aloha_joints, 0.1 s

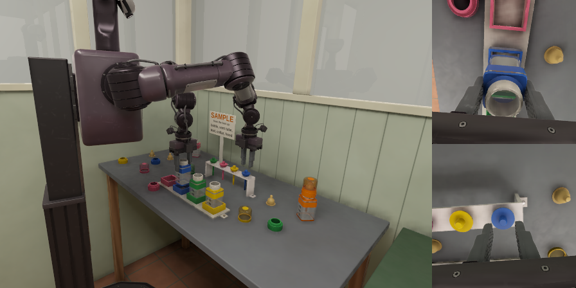R joints 102 10 -121 69 -67 21 -45, 576 -77 141, 0 0 -100, 25 -97 0, 30. L joints 98 19 -112 121 -70 -3 -67, 329 43 119, 0 0 -100, 97 24 0, 51. Torso joints 770. Base. Camera -63 -914 518, 48 83 -27, 87 -49 4
[1.716, 0.337, -1.958, 2.112, -1.215, -0.057, -1.163, 0.46, 1.774, 0.177, -2.110, 1.200, -1.161, 0.360, -0.782, 0.27, 0.770, 0.000, 0.000, 0.000]

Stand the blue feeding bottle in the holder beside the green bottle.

[1.718, 0.345, -1.959, 2.116, -1.215, -0.057, -1.167, 0.41, 1.774, 0.177, -2.110, 1.200, -1.161, 0.360, -0.782, 0.27, 0.770, 0.000, 0.000, 0.000]
